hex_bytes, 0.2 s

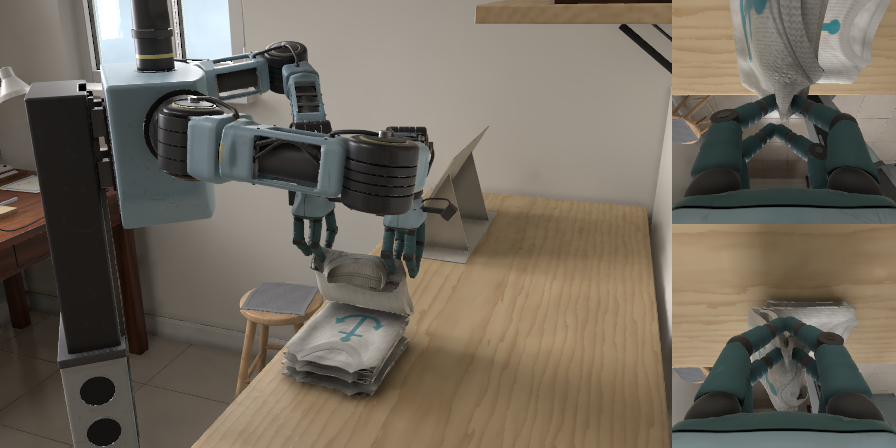R 114 480 1111, 0 100 0, -39 0 -92, 0, tips 19 -3 132, 19 6 134, -19 14 129, -19 -7 128. L -49 480 1179, -1 100 1, -39 0 -92, 5, tips 18 11 128, 19 -10 129, -19 -14 129, -19 -5 127. Base. Camera 1483, -1 34 94, 100 2 0

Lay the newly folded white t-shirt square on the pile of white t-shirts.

8018AF895800800800FFF8008008008008008008008008008008008007FE8AC893800800800FFF800800800800800800800800800800800800800800800
